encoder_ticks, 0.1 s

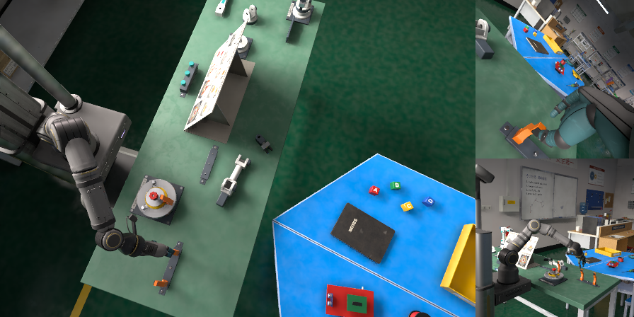R joints 7 39 -42 92 83 47 -91, 540 -262 122, 14 0 -99, 99 0 14, 15, tips 13 20 105, 13 59 105, 5 37 62. Torso joints 510. Base. Camera 786 -223 1212, -10 30 -95, 95 30 0
2123,2492,1566,3092,2993,2583,1016,15,13,20,105,13,59,105,5,37,62,510,0,0,2048

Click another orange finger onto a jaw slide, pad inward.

2125,2496,1571,3095,3002,2578,1006,14,13,22,105,13,56,105,6,36,62,510,0,0,2048
